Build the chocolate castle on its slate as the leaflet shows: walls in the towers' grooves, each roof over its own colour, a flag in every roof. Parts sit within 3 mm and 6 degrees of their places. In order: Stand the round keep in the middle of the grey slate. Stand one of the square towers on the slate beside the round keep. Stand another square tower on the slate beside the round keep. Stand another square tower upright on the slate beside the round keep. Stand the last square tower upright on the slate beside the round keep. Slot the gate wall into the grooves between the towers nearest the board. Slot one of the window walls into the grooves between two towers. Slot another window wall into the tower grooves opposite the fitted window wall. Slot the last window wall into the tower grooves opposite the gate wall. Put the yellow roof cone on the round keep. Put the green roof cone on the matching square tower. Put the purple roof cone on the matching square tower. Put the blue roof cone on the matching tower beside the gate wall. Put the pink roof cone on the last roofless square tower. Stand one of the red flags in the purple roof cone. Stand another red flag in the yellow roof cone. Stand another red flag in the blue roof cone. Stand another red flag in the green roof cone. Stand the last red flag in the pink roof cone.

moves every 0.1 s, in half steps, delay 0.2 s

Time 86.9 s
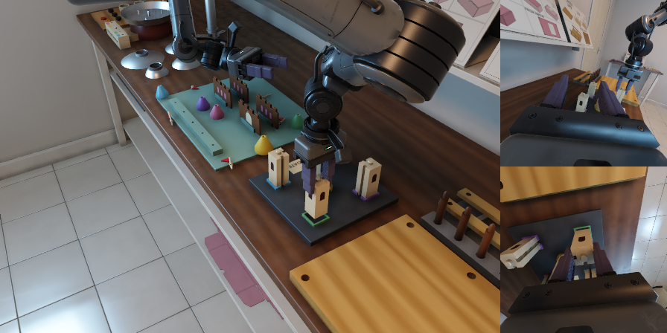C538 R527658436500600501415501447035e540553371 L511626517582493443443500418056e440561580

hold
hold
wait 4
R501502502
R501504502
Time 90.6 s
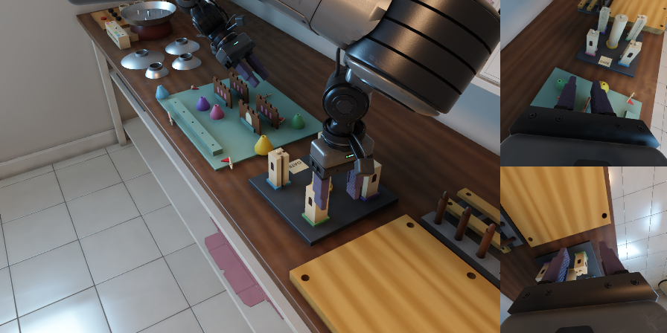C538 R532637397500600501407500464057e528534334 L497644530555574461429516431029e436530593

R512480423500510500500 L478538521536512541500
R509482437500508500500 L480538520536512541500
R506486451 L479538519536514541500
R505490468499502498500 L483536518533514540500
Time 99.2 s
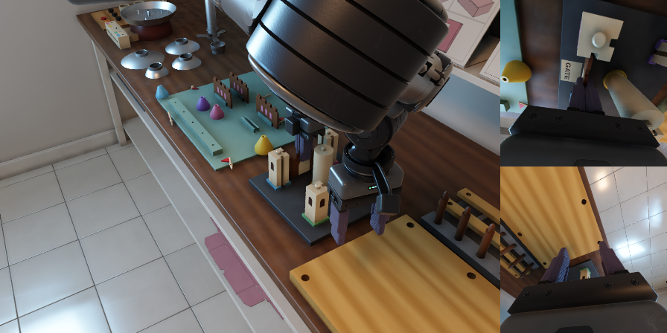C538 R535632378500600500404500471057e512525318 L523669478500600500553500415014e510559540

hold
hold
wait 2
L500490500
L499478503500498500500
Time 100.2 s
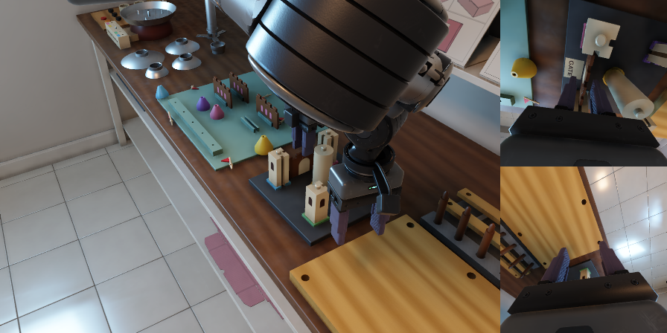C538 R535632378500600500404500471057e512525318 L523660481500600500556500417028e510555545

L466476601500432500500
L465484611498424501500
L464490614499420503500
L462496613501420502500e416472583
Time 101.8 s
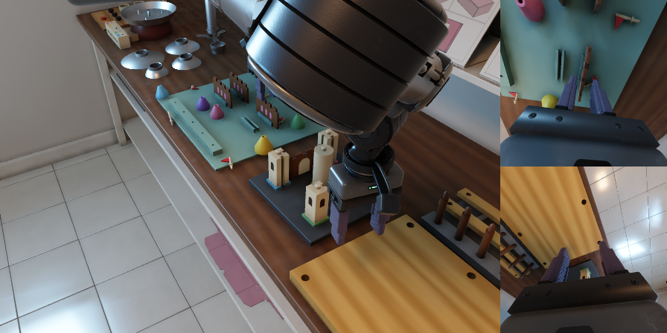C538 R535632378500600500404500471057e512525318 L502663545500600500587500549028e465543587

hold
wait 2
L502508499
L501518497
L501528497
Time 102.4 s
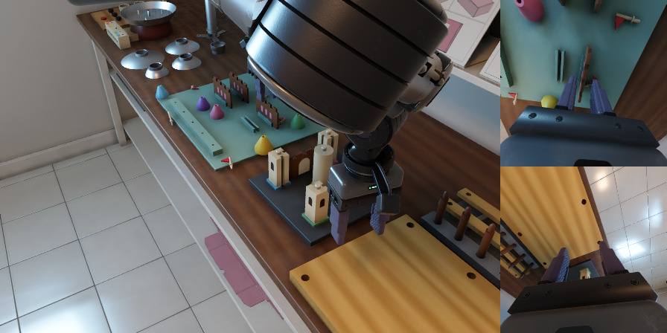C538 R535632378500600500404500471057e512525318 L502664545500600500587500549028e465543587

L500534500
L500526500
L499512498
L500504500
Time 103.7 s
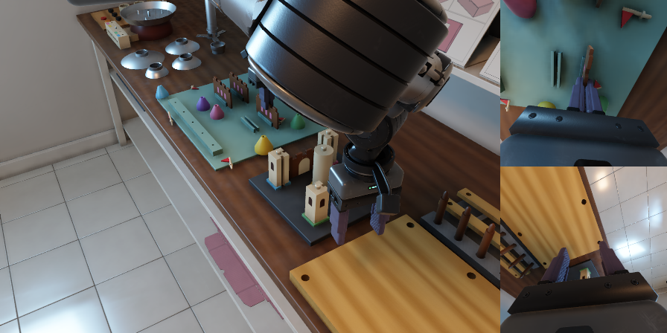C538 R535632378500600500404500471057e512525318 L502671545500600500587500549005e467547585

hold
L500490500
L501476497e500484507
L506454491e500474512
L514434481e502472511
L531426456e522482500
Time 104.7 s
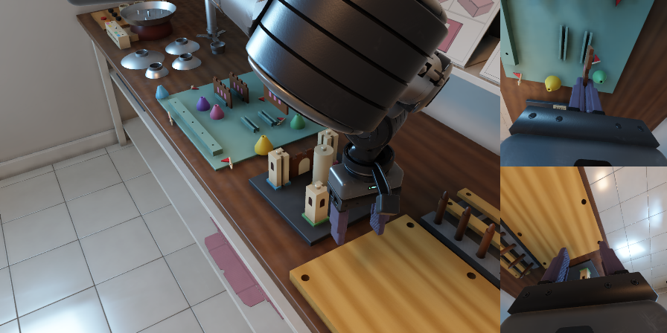C538 R535632378500600500404500472057e512526318 L513648528501600500587499550005e475542584

L568454396
L567462394500498500500e605494422
L567466394e611470414
L568472396e605460405
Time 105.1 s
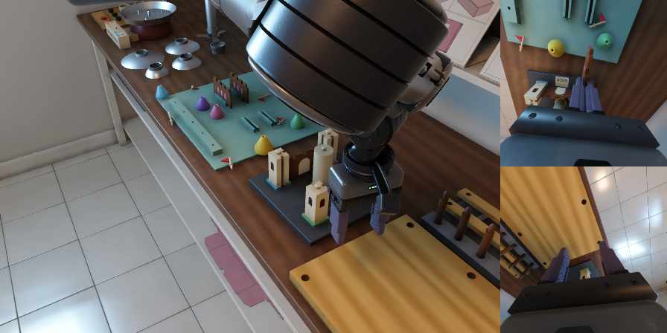C538 R535632378500600500404500471057e512525318 L528638504500600500586500551005e497544569

L565480398e589464402
L563488402500498500500e568480403
L559498411
L547514426
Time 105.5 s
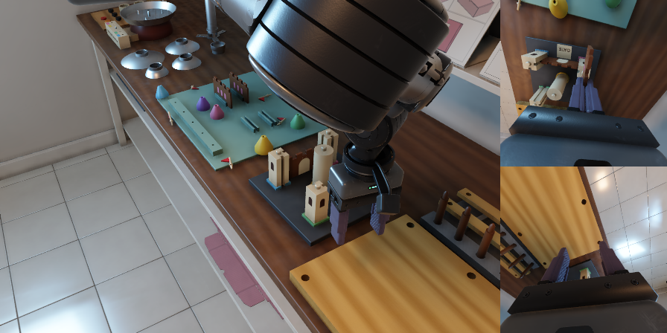C538 R535632378500600500404500471057e512525318 L542635483500600501585500552005e517538548

L537526443
L521534467
L507536486
L502528496
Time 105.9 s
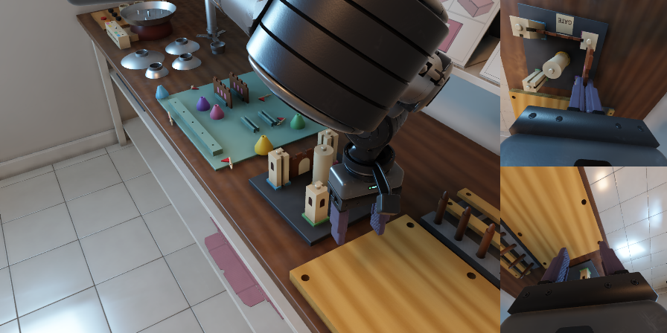C538 R535632378500600500404500471057e512525318 L549640472500600501585500552005e522541533

L500516500
L501506502
hold
hold
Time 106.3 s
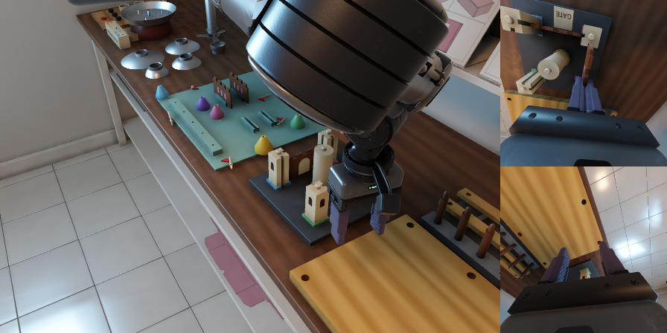C538 R535632378500600500404500471057e512525318 L549644472500600500585500552005e521543532

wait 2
L500502500
L498504501
L498510501
L501516502
L500516500
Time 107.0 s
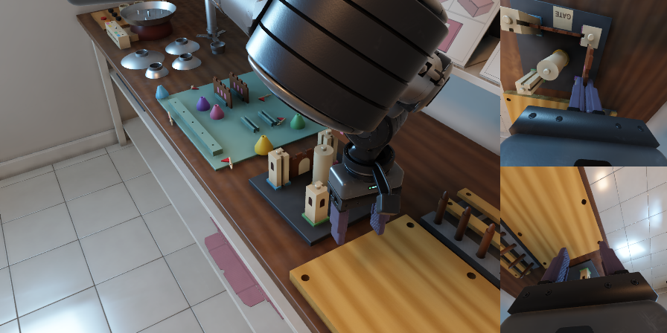C538 R535632378500600500404500471057e512525318 L549645472500600501585500552005e521544531

L499510498
L500506500
L500502500
hold
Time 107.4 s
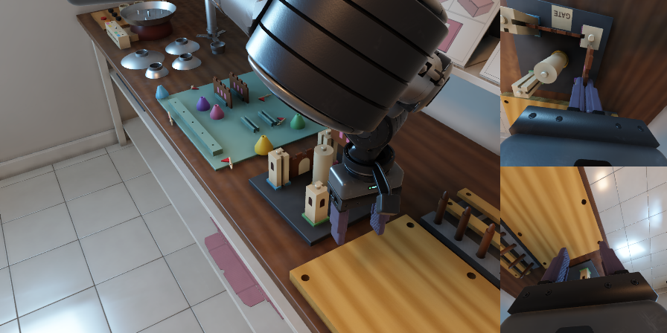C538 R535632378500600500404500471057e512525318 L549648472500600500585500552005e521545531

hold
L500508500
L500522500
L500538500
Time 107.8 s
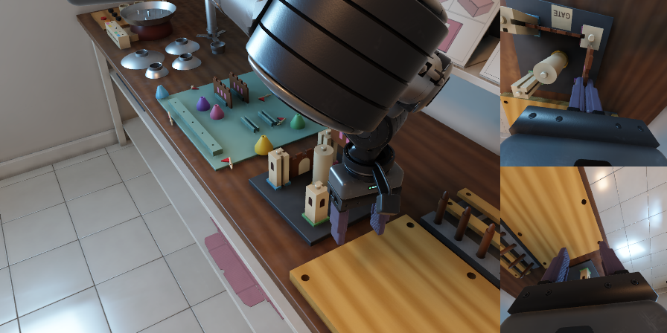C538 R535632378500600500404500471057e512525318 L549649472500600501585500552005e521546531

L500552500
L500558500e493524478
L500556500e494522476
L500550500
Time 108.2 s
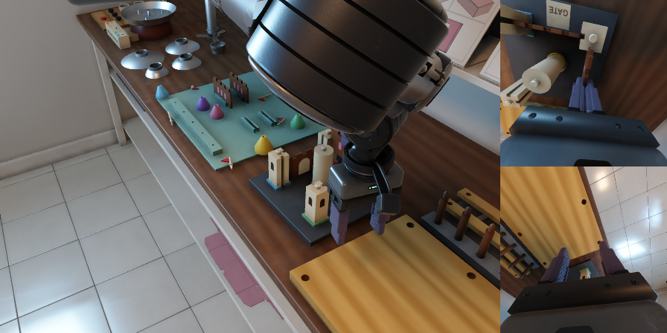C538 R535632378500600500404500471057e512525318 L549659472500600500585500552005e519551527

L500542500
L500528500
L500514500
hold
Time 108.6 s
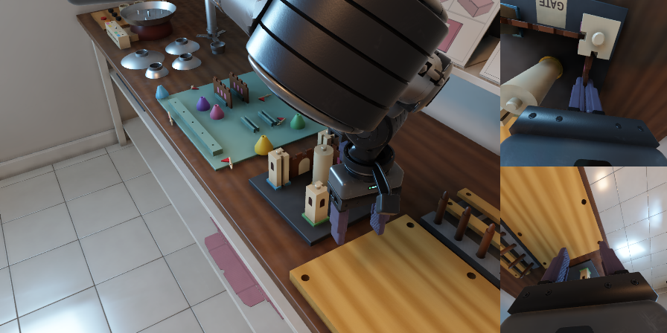C538 R535632378500600500404500471057e512525318 L549669472500600501585500552005e517555522

hold
hold
L500502500500500500523
hold
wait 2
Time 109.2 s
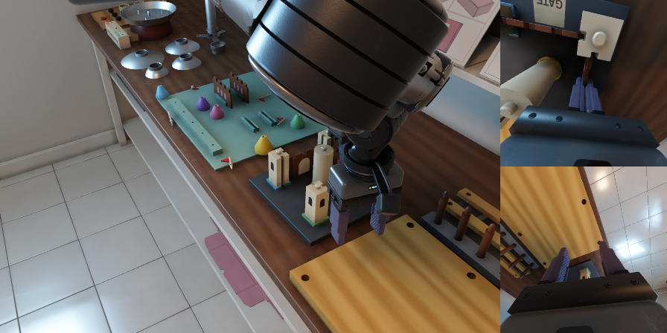C538 R535632378500600500404500471057e512525318 L549669472500600500585499552011e517556522

hold
hold
hold
hold
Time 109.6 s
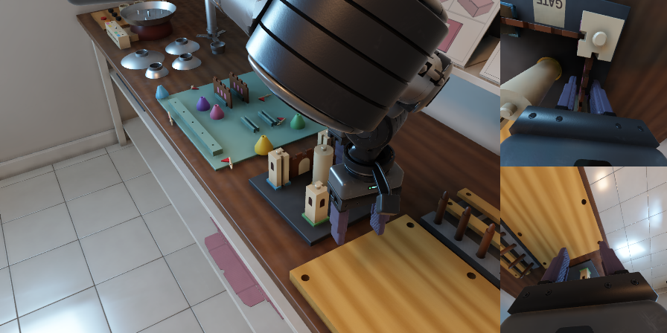C538 R535632378500600500404500471057e512525318 L549669472500600500585499552028e517556522

L500490500
L500478500
L500458500
L498442504
L489434519
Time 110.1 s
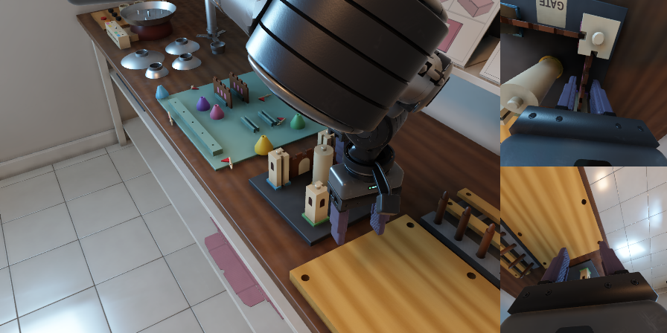C538 R535632378500600500404500471057e512525318 L549662472501600500585499552028e518553525

L476438540
L458456568e488468584
L446476590e472472600
L438488603e456480605
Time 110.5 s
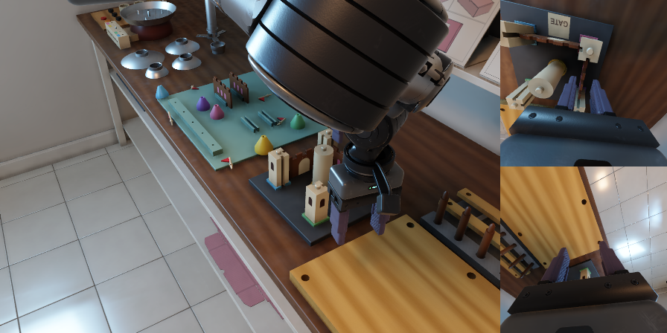C538 R535632378500600500404500471057e512525318 L542651483501600500585499552028e517546539

L435492605e445482603
L435496605e439480597
L435500605
L435502605498502501500
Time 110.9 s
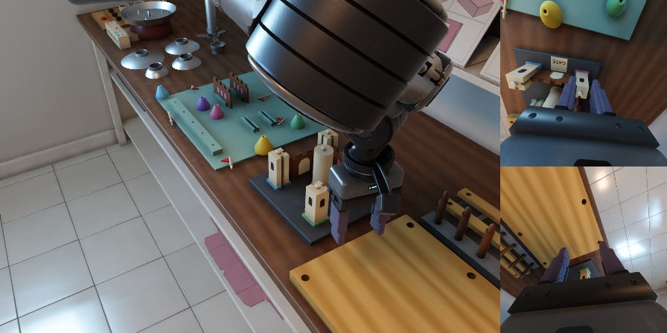C538 R535632378500600500404500471057e512525318 L528649506501600500585499552028e506542562

L435502605
L435504605501502502500e414472573
L435506605e412470562
L436508604e404470558
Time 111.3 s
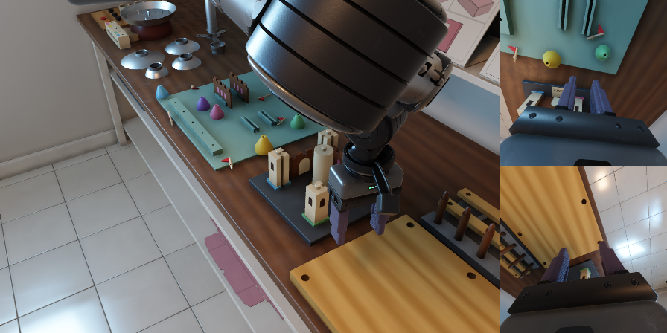C538 R535632378500600500404500471057e512525318 L515649526500600500586500551028e487536580

L435508605e400472548
L435510605500502500500e402470540
L436512604e405470531
L440512601e412474522
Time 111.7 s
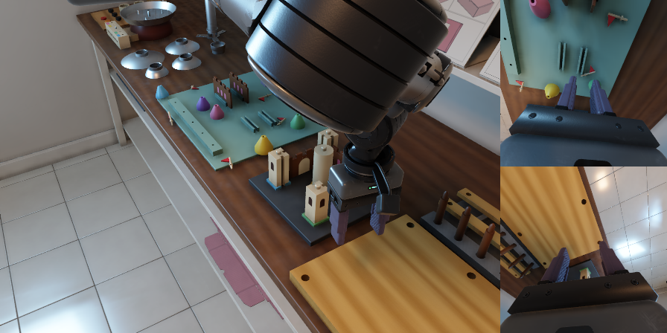C538 R535632378500600500404500471057e512525318 L501651549500600500586500550028e466530591

L440514599e423476514
L443518592e439480509
L448520582
L459522569
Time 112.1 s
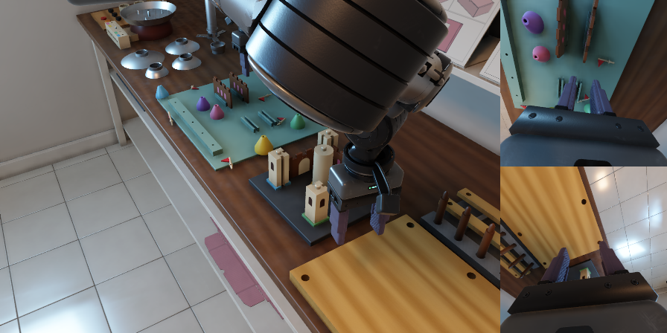C538 R535632378500600500404500471057e512525318 L487655571500600500587500550028e449525594

L466524558
L478528536
L488530518
L496524505500502500500
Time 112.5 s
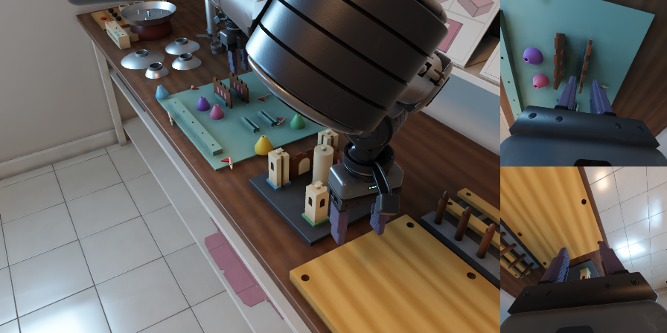C538 R535632378500600500404500471057e512525318 L480661584500600500587500550028e445525594

L501514502
hold
hold
hold
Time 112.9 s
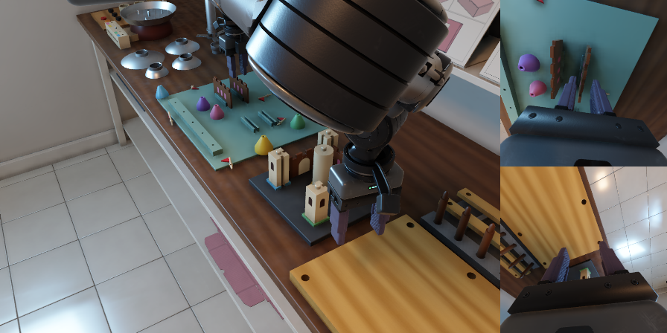C538 R535632378500600500404500471057e512525318 L480664584500600500587500549028e447527594

L500500500
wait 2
L499508498
L499518498
L501528497499500498500
L502532499
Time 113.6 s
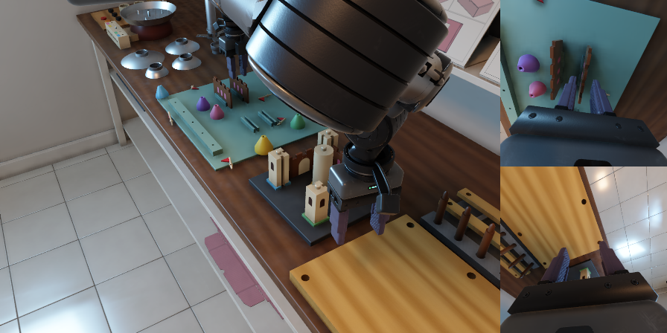C538 R535632378500600500404500471057e512525318 L479666584500600500587500549028e448528594

L500526500
L500514500
hold
hold
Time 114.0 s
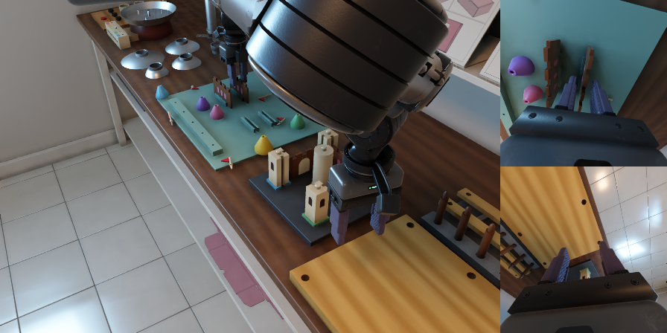C538 R535632378500600500404500471057e512525318 L479671584500600500587500549028e452531593

L501500502500500500472
hold
hold
hold
hold
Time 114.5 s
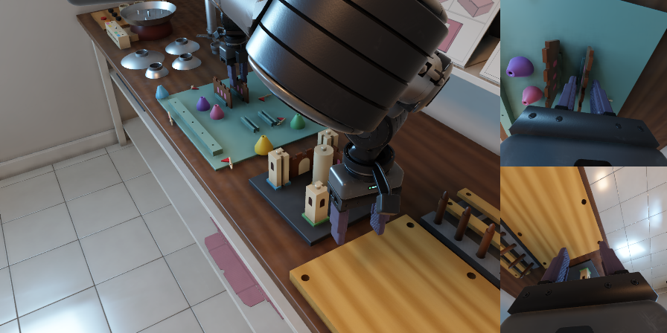C538 R535632378500600500404500471057e512525318 L480671584500600500587500549028e452531593

hold
hold
hold
hold
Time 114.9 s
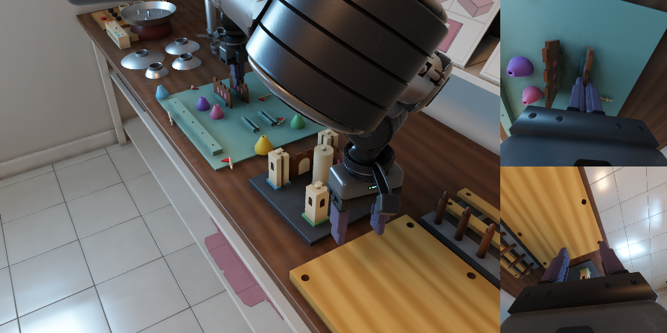C538 R535632378500600500404500471057e512525318 L479671584500600500587500549005e452531593

hold
L500490500
L501478497
L502460489
L507448474
L516448444
